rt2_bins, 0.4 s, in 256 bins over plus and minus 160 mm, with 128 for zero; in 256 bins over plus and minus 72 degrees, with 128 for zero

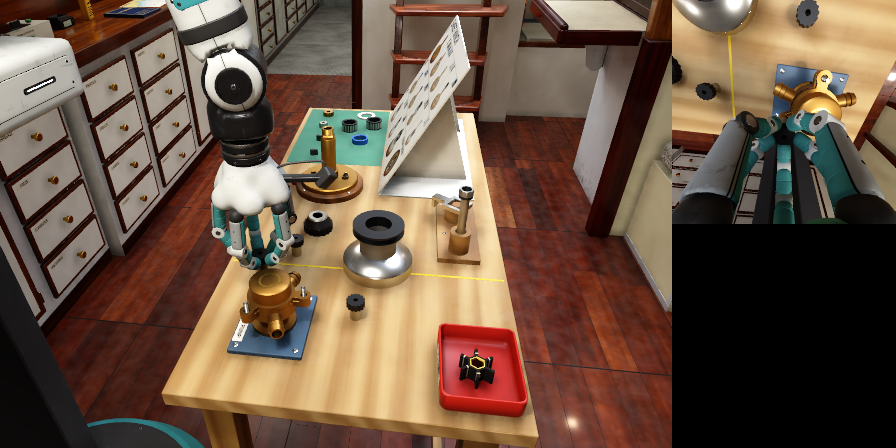R 439 136 101, 0 0 -100, -66 -75 0, 22, tips 0 -18 147, 18 -7 146, 11 15 146, -11 15 146, -17 -6 147. Base. Camera 685 -391 529, -20 80 -56, 97 23 -2

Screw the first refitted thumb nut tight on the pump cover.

0 128 128 128 128 128 135 216 128 121 131 136 125 132 133 135 132 125 134 131 120 126 132 128 128 128
